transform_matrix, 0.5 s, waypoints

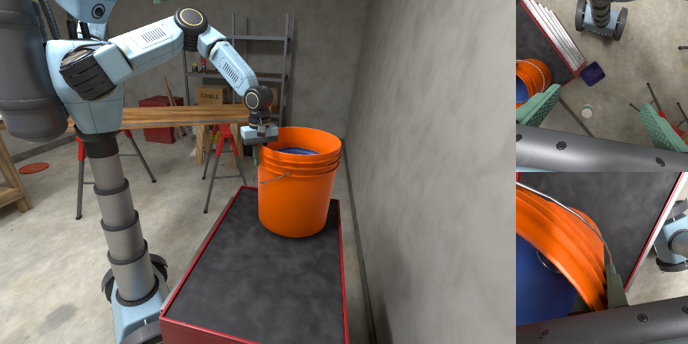R 448 -372 271, 4 -2 -100, -97 23 -5, 13. L 291 79 759, 0 0 -100, 0 100 0, 110. Camera 26 -1038 628, 47 76 -45, 86 -52 3
right matrix: -0.235 -0.971 0.042 0.448 -0.972 0.234 -0.022 -0.372 0.012 -0.046 -0.999 0.271; gripper: 0.013
left matrix: -1.000 0.000 0.000 0.291 0.000 1.000 -0.001 0.079 0.000 -0.001 -1.000 0.759; gripper: 0.110

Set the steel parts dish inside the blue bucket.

right matrix: -0.231 -0.965 0.127 0.488 -0.973 0.228 -0.035 -0.382 0.005 -0.131 -0.991 0.262; gripper: 0.000
left matrix: -1.000 0.000 0.000 0.290 0.000 1.000 -0.001 0.080 0.000 -0.001 -1.000 0.759
